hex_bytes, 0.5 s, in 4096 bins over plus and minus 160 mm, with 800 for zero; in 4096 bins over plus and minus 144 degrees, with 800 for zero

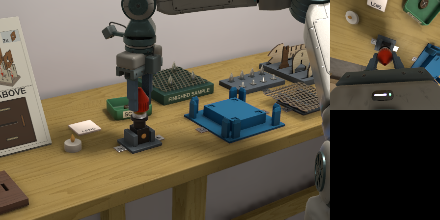R -49 471 1126, 0 100 0, 53 0 85, 41. Camera 576, 1 40 92, 100 -1 0

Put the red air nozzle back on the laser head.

80380189A800800800B8A
